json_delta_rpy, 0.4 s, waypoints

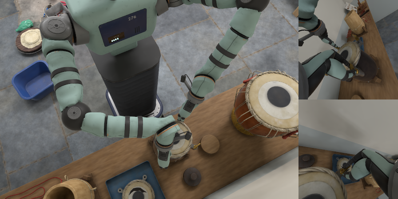R 578 -60 1006, 0 14 -99, 76 -64 -9, 2, tips 8 28 103, 14 49 105, 6 36 59. L 447 85 1007, 1 0 -100, -56 83 0, 3, tips 18 -29 103, 13 -53 105, 6 -37 58. Base. Camera 614 -148 1851, -33 15 -93, 44 90 0

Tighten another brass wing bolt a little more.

{"right": {"position": {"x": -1.1, "y": -0.3, "z": 2.7}, "rotation": {"roll": 0.3, "pitch": -0.2, "yaw": 6.4}, "grip": 0.59, "thumb": {"thumb_x": 4.6, "thumb_y": -34.8, "thumb_z": 1.4}, "index": {"index_x": -1.1, "index_y": 35.9, "index_z": 0.2}, "middle": {"middle_x": 0.0, "middle_y": 0.0, "middle_z": 2.0}}, "left": {"position": {"x": -3.8, "y": -1.3, "z": 1.4}, "rotation": {"roll": 0.0, "pitch": 0.0, "yaw": 5.4}, "grip": 0.60, "thumb": {"thumb_x": -5.0, "thumb_y": 35.4, "thumb_z": 0.5}, "index": {"index_x": -1.1, "index_y": -32.7, "index_z": -0.8}, "middle": {"middle_x": -0.2, "middle_y": 0.0, "middle_z": 4.2}}, "base": {"forward": 0.0, "left": 0.1, "turn_left": 0.0}}
